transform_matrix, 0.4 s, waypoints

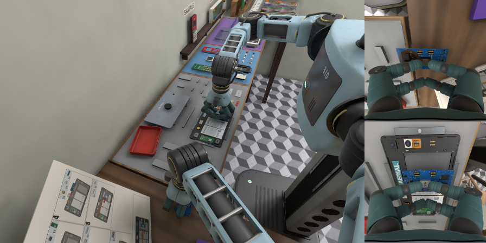R 376 -49 27, 2 7 -100, -99 13 -1, 8, tips 19 -12 108, 19 12 109, -19 6 108, -19 -5 108. L 416 303 31, 14 -1 -99, 12 99 0, 8, tips 19 12 109, 19 -12 109, -19 -6 107, -19 6 107. Base. Camera 318 499 586, 24 -64 -73, -95 -30 -5
right matrix: -0.125 -0.992 0.017 0.376 -0.989 0.126 0.071 -0.049 -0.073 -0.008 -0.997 0.027; gripper: 0.008; thumb: 0.019 -0.012 0.108; index: 0.019 0.012 0.109; middle: -0.019 0.006 0.108; ring: -0.019 -0.005 0.108
left matrix: -0.983 0.122 0.138 0.416 0.121 0.993 -0.013 0.303 -0.139 0.004 -0.990 0.031; gripper: 0.008; thumb: 0.019 0.012 0.109; index: 0.019 -0.012 0.109; middle: -0.019 -0.006 0.107; ring: -0.019 0.006 0.107
base: 0.000 0.000 0.000

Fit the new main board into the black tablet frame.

right matrix: -0.120 -0.993 0.011 0.373 -0.991 0.121 0.064 -0.072 -0.065 -0.003 -0.998 0.013; gripper: 0.000; thumb: 0.019 -0.007 0.106; index: 0.019 0.005 0.104; middle: -0.019 0.001 0.104; ring: -0.019 0.000 0.104
left matrix: -0.983 0.122 0.138 0.416 0.121 0.993 -0.012 0.304 -0.139 0.005 -0.990 0.031; gripper: 0.000; thumb: 0.019 0.008 0.107; index: 0.019 -0.005 0.105; middle: -0.019 -0.002 0.105; ring: -0.019 0.002 0.105
base: 0.001 0.000 0.000
